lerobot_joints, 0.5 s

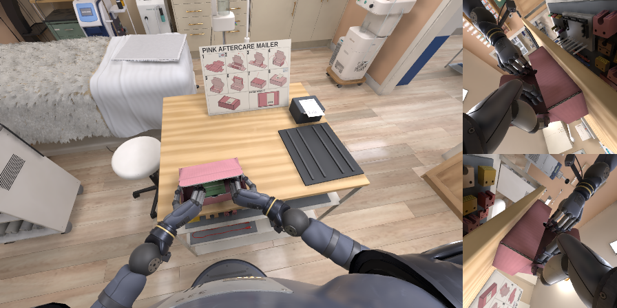R joints -13 38 -38 118 41 3 -107, 418 -73 970, 99 14 -9, -14 99 1, 0, tips 16 30 123, 21 43 123, 4 44 124, -13 47 122, -28 49 109. L joints -26 26 -26 122 32 -1 -109, 404 91 969, 99 3 -10, -3 100 -1, 34, tips 15 -21 125, 21 -70 125, 4 -70 125, -13 -71 122, -27 -72 110. Torso joints 820. Base. Head -8 54. Camera 122 -10 1522, 58 -8 -81, -14 -99 0
{"right_j1.pos": -12.9, "right_j2.pos": 38.0, "right_j3.pos": -37.6, "right_j4.pos": 118.3, "right_j5.pos": 41.1, "right_j6.pos": 2.7, "right_j7.pos": -107.5, "right_grip.pos": 0, "right_thumb_x.pos": 16.2, "right_thumb_y.pos": 30.2, "right_thumb_z.pos": 123.3, "right_index_x.pos": 20.9, "right_index_y.pos": 42.9, "right_index_z.pos": 123.0, "right_middle_x.pos": 4.1, "right_middle_y.pos": 43.9, "right_middle_z.pos": 124.1, "right_ring_x.pos": -12.7, "right_ring_y.pos": 47.3, "right_ring_z.pos": 122.0, "right_little_x.pos": -27.5, "right_little_y.pos": 48.7, "right_little_z.pos": 109.4, "left_j1.pos": -26.0, "left_j2.pos": 26.2, "left_j3.pos": -26.4, "left_j4.pos": 121.5, "left_j5.pos": 31.7, "left_j6.pos": -0.8, "left_j7.pos": -108.5, "left_grip.pos": 35, "left_thumb_x.pos": 14.9, "left_thumb_y.pos": -21.1, "left_thumb_z.pos": 124.6, "left_index_x.pos": 20.8, "left_index_y.pos": -69.9, "left_index_z.pos": 125.4, "left_middle_x.pos": 3.8, "left_middle_y.pos": -70.3, "left_middle_z.pos": 125.2, "left_ring_x.pos": -12.8, "left_ring_y.pos": -70.7, "left_ring_z.pos": 121.8, "left_little_x.pos": -27.4, "left_little_y.pos": -72.4, "left_little_z.pos": 109.6, "t1.pos": 820.4, "forward.pos": 0.0, "left.pos": 0.0, "turn_left.pos": 0.0, "pan.pos": -8.1, "tilt.pos": 54.1}

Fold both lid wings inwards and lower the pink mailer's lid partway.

{"right_j1.pos": -12.8, "right_j2.pos": 37.7, "right_j3.pos": -37.7, "right_j4.pos": 118.2, "right_j5.pos": 41.0, "right_j6.pos": 2.2, "right_j7.pos": -107.5, "right_grip.pos": 0, "right_thumb_x.pos": 21.7, "right_thumb_y.pos": 48.0, "right_thumb_z.pos": 117.6, "right_index_x.pos": 18.3, "right_index_y.pos": 30.4, "right_index_z.pos": 116.3, "right_middle_x.pos": 4.4, "right_middle_y.pos": 42.1, "right_middle_z.pos": 123.0, "right_ring_x.pos": -12.7, "right_ring_y.pos": 47.2, "right_ring_z.pos": 122.0, "right_little_x.pos": -27.6, "right_little_y.pos": 48.6, "right_little_z.pos": 109.4, "left_j1.pos": -28.3, "left_j2.pos": 35.9, "left_j3.pos": -27.4, "left_j4.pos": 125.8, "left_j5.pos": 34.6, "left_j6.pos": 1.1, "left_j7.pos": -104.6, "left_grip.pos": 66, "left_thumb_x.pos": 14.9, "left_thumb_y.pos": -5.2, "left_thumb_z.pos": 124.0, "left_index_x.pos": 20.8, "left_index_y.pos": -86.4, "left_index_z.pos": 125.5, "left_middle_x.pos": 3.8, "left_middle_y.pos": -86.9, "left_middle_z.pos": 125.2, "left_ring_x.pos": -12.8, "left_ring_y.pos": -84.7, "left_ring_z.pos": 121.9, "left_little_x.pos": -27.4, "left_little_y.pos": -88.5, "left_little_z.pos": 109.7, "t1.pos": 820.3, "forward.pos": 0.0, "left.pos": 0.0, "turn_left.pos": 0.0, "pan.pos": -8.1, "tilt.pos": 54.1}
